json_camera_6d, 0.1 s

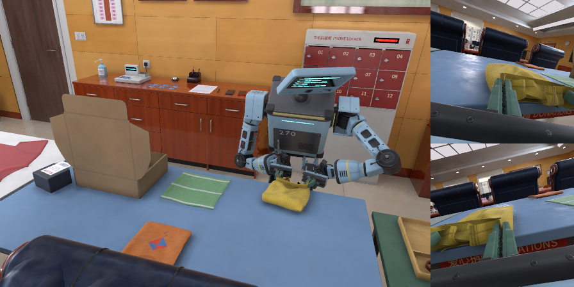R 302 163 1475, -35 25 -90, -94 -17 31, 4. L 429 191 1411, -58 19 -79, -81 -23 54, 3. Base. Camera 1536, 1 -91 -41
{"right": {"position": [0.302, 0.163, 1.475], "rotation": [0.074, -0.953, -0.295, -0.935, -0.169, 0.311], "gripper": 0.004}, "left": {"position": [0.429, 0.191, 1.411], "rotation": [0.082, -0.954, -0.288, -0.810, -0.232, 0.539], "gripper": 0.003}, "base": [0.000, 0.000, 0.000]}

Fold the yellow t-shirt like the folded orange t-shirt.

{"right": {"position": [0.302, 0.162, 1.475], "rotation": [0.080, -0.954, -0.290, -0.935, -0.173, 0.309], "gripper": 0.006}, "left": {"position": [0.429, 0.191, 1.411], "rotation": [0.079, -0.956, -0.283, -0.810, -0.226, 0.541], "gripper": 0.000}, "base": [0.000, 0.000, 0.000]}
